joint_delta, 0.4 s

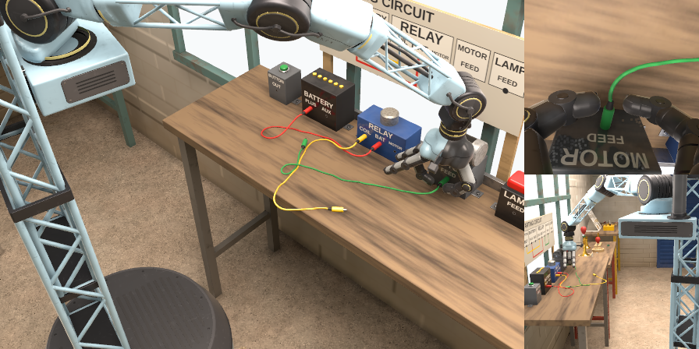R joints 47 82 27 55 -30 52 -134, 756 -469 41, -2 8 -100, -39 92 9, 23, tips 0 -24 158, 30 122 160, 0 22 160, -30 122 160. Torso joints 771. Base. Camera -113 -1284 1114, 33 68 -66, 87 -49 -7

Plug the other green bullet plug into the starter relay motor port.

R516423496628493457521499t500499500i500501499m500500501r500501499 B500500500
